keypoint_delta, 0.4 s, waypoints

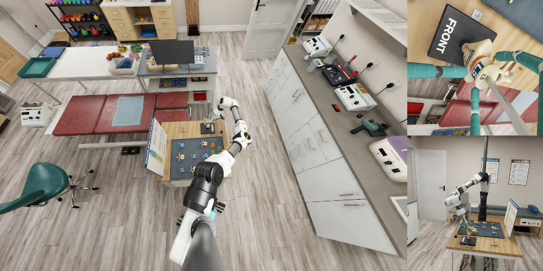R 57 1087 740, -39 92 -1, -92 -39 -3, 57, tips 0 -18 168, 37 21 200, -37 21 200. Base. Head -69 61. Camera 2030, 0 88 47, 100 0 0

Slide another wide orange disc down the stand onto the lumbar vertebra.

R551496468497499501505502501t500500500i500500500m500500500 B500500500
